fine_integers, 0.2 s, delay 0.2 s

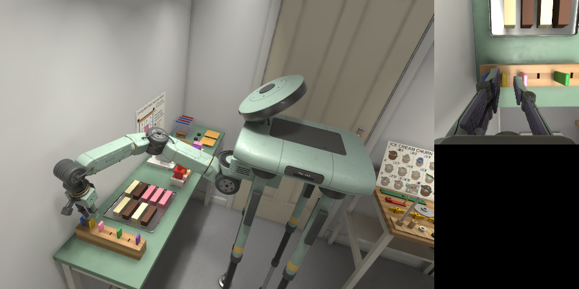R 681 332 150, -1 -22 -98, -100 1 0, 22. Base. Camera 139 878 947, 16 -83 -53, -95 -27 14
68129,33249,15044,20953,-21093,2274,2211,0,0,0

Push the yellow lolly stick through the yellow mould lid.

68464,33617,14836,21273,-20977,2251,2210,0,-12,-1
